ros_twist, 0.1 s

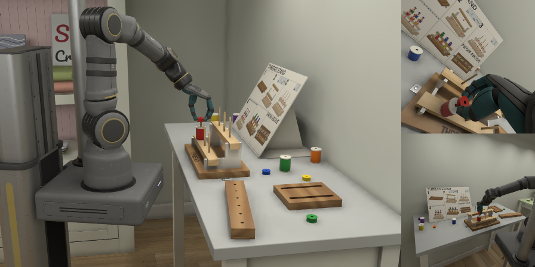R 278 298 131, 2 -3 -100, 100 4 2, 19, tips 13 23 104, 20 54 105, 6 55 106. Base. Camera 455 -1139 465, -12 96 -26, 99 12 0

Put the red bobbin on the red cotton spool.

twist: {linear: {x: -0.004, y: 0.002, z: -0.015}, angular: {x: 0.00, y: 0.00, z: 0.00}}
gripper: {position: 0.004}
thumb: {thumb_x: 0.000, thumb_y: 0.000, thumb_z: 0.000}
index: {index_x: 0.000, index_y: 0.000, index_z: 0.000}
middle: {middle_x: 0.000, middle_y: 0.000, middle_z: 0.000}
cmd_vel: {linear: {x: 0.000, y: 0.000}, angular: {z: 0.00}}
